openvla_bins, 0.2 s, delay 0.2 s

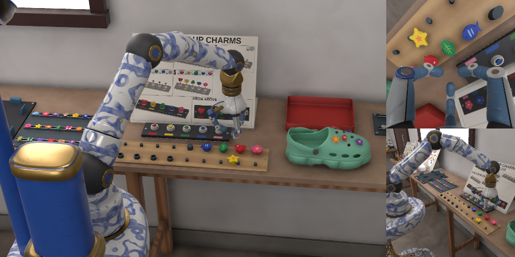R 121 10 2030, 3 81 58, -27 -55 79, 30, tips 0 -23 133, 20 11 133, -20 11 132. Base. Camera 1236, -4 -81 -58

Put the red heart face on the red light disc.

134 135 120 128 97 105 54 128 128 128 128 128 128 128 128 128 128 128 128
